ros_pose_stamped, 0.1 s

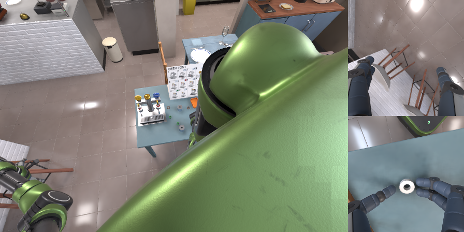R 192 -501 782, 3 1 -100, 68 73 3, 37, tips 0 -27 129, 12 26 130, -12 26 131. L 688 442 1045, 45 16 -88, -89 4 -45, 126, tips 0 75 145, 12 -74 147, -12 -74 147. Base. Head -48 63. Camera 76 -47 1816, 30 -34 -89, -74 -67 0
right_pose: {position: {x: 0.1918, y: -0.5010, z: 0.7820}, orientation: {x: 0.365, y: 0.931, z: 0.013, w: 0.013}}
right_gripper: {position: 0.0368}
right_thumb: {thumb_x: 0.0000, thumb_y: -0.0274, thumb_z: 0.1293}
right_index: {index_x: 0.0115, index_y: 0.0263, index_z: 0.1304}
right_middle: {middle_x: -0.0115, middle_y: 0.0265, middle_z: 0.1308}
left_pose: {position: {x: 0.6882, y: 0.4418, z: 1.0447}, orientation: {x: -0.685, y: 0.685, z: -0.104, w: 0.223}}
left_gripper: {position: 0.1261}
left_thumb: {thumb_x: 0.0000, thumb_y: 0.0752, thumb_z: 0.1454}
left_index: {index_x: 0.0115, index_y: -0.0741, index_z: 0.1465}
left_middle: {middle_x: -0.0115, middle_y: -0.0741, middle_z: 0.1465}
base: {forward: 0.0000, left: 0.0000, turn_left: 0.000}
head: {pan: -0.834, tilt: 1.100}

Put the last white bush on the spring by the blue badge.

right_pose: {position: {x: 0.1919, y: -0.5010, z: 0.7821}, orientation: {x: 0.364, y: 0.931, z: 0.013, w: 0.013}}
right_gripper: {position: 0.0317}
right_thumb: {thumb_x: 0.0000, thumb_y: -0.0235, thumb_z: 0.1293}
right_index: {index_x: 0.0115, index_y: 0.0223, index_z: 0.1304}
right_middle: {middle_x: -0.0115, middle_y: 0.0225, middle_z: 0.1308}
left_pose: {position: {x: 0.6881, y: 0.4419, z: 1.0446}, orientation: {x: -0.685, y: 0.685, z: -0.104, w: 0.223}}
base: {forward: -0.0001, left: 0.0001, turn_left: 0.000}
